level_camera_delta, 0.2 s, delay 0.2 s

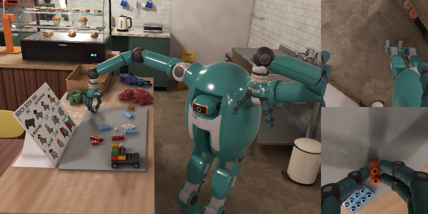R -379 772 1734, 0 100 -1, -59 0 -81, 13, tips 0 -15 146, 12 15 147, -12 15 147. L 372 467 1037, 0 100 0, -72 0 69, 126, tips 0 75 145, 12 -74 147, -12 -74 147. Base. Camera 807, 2 39 92, 100 -5 0

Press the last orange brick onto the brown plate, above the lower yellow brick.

R501497499500500500487t500520489i500487494m500486494 L500500500 B500500500
